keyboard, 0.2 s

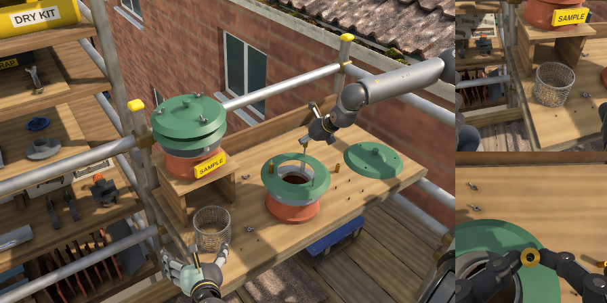R 256 786 1020, -28 79 55, 84 -7 53, 11, tips 0 -16 144, 23 89 140, 0 12 146, -23 79 145. L -105 748 521, -23 40 89, 97 0 25, 126, tips 0 76 145, 23 -74 147, 0 -74 147, -23 -74 147. Base. Camera 1052, -2 63 77, 100 4 0

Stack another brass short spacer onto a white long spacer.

R> d1 f14 x11
